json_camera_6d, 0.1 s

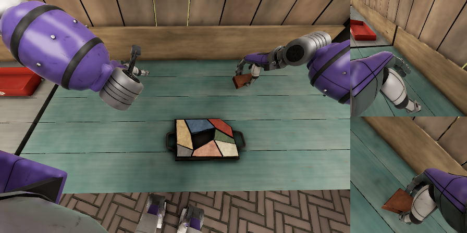R 286 -161 560, 0 48 87, -32 -83 46, 42, tips 15 17 124, 24 75 125, 6 73 125, -10 42 56. L -141 -167 476, 33 -31 89, 91 35 -21, 71, tips 15 -4 125, 24 -89 126, 6 -89 125, -10 -40 66. Base. Head 15 60. Camera 473, 0 -50 -86
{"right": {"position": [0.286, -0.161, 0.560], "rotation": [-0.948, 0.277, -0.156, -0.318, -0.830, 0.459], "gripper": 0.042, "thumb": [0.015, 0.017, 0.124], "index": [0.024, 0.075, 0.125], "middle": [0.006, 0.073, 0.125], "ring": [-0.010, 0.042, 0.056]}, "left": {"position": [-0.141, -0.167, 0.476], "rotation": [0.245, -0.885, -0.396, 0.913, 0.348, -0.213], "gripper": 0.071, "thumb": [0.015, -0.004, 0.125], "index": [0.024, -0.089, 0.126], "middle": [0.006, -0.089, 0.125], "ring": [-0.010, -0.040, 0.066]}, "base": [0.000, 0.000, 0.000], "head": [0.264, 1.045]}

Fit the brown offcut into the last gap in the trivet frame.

{"right": {"position": [0.249, -0.123, 0.531], "rotation": [-0.948, 0.276, -0.161, -0.320, -0.828, 0.461], "gripper": 0.027, "thumb": [0.016, 0.029, 0.122], "index": [0.023, 0.068, 0.124], "middle": [0.006, 0.068, 0.124], "ring": [-0.010, 0.042, 0.056]}, "left": {"position": [-0.154, -0.179, 0.477], "rotation": [0.291, -0.840, -0.458, 0.865, 0.436, -0.250], "gripper": 0.071, "thumb": [0.015, -0.003, 0.125], "index": [0.024, -0.089, 0.125], "middle": [0.006, -0.090, 0.125], "ring": [-0.010, -0.040, 0.066]}, "base": [0.000, 0.000, 0.000], "head": [0.263, 1.042]}
